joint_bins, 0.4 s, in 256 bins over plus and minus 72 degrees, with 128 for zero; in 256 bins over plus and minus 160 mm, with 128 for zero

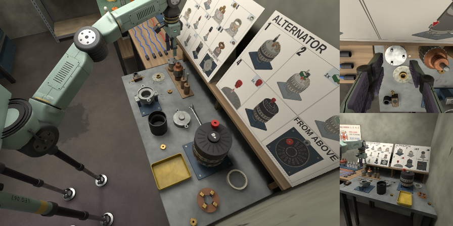R joints -47 109 102 37 69 99 -170, 827 322 135, 0 0 -100, 1 -100 0, 45. Torso joints 584. Base. Camera 562 -398 679, 17 54 -82, 93 -35 -4

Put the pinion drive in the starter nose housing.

125 129 134 135 122 123 124 95 127 128 128 128
